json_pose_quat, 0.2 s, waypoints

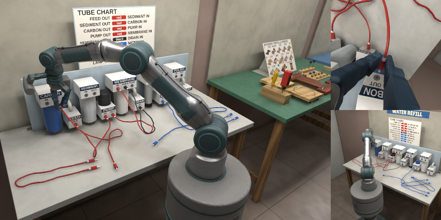R 491 549 207, 14 4 -99, -24 97 0, 12. Base. Camera -648 506 796, 80 -35 -49, -37 -93 6
{"arm": {"position": [0.491, 0.549, 0.207], "rotation": [0.071, -0.122, 0.990, 0.010], "gripper": 0.012}, "base": [0.000, 0.000, 0.000]}

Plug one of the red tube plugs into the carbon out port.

{"arm": {"position": [0.497, 0.549, 0.208], "rotation": [0.069, -0.120, 0.990, 0.008], "gripper": 0.002}}
